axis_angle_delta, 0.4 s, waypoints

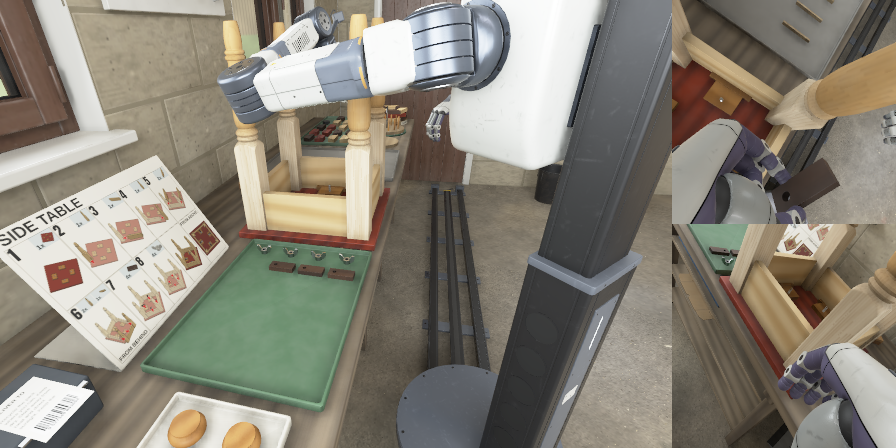R 477 -277 965, -12 7 -99, 17 98 5, 60, tips 15 9 124, 21 84 125, 4 85 126, -13 85 122, -28 87 109. L 503 35 1125, -57 -61 -55, -72 6 69, 11, tips 15 -29 124, 15 -65 125, 6 -45 63, -10 -43 56, -22 -42 51. Base. Camera -342 644 1284, 76 -45 -47, -52 -85 -3

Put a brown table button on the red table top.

right position: 0.0 0.0 0.0; gripper: 6.0; thumb: 0.0 0.0 0.0; index: 0.0 0.0 0.0; middle: 0.0 0.0 0.0; ring: 0.0 0.1 0.0; little: 0.0 0.0 0.0
left position: 3.5 -0.9 -8.0; rotation: 0.63 0.30 0.71 26.7; gripper: 0.0; thumb: 0.1 -0.9 -0.2; index: 0.1 0.9 -0.2; middle: 0.0 0.0 0.0; ring: 0.0 0.1 0.0; little: 0.0 0.0 0.0
